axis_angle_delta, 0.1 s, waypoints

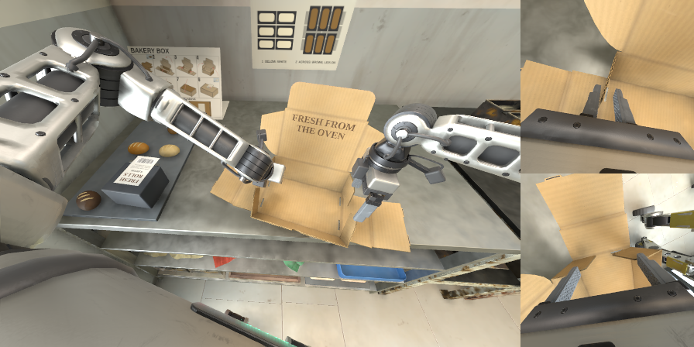R 429 -131 101, -8 1 -100, -100 -1 8, 102. L 474 121 58, 60 0 -80, 0 -100 0, 24. Base. Head 19 49. Camera 114 26 482, 62 21 -75, 32 -95 0

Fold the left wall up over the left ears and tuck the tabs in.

right position: -0.2 -0.1 -0.7; rotation: -0.04 -0.99 0.13 0.6; gripper: 10.2
left position: -2.2 2.7 4.6; rotation: -0.25 0.97 -0.01 5.0; gripper: 2.1
base: 0.0 0.0 0.0
head: -0.7 -0.6
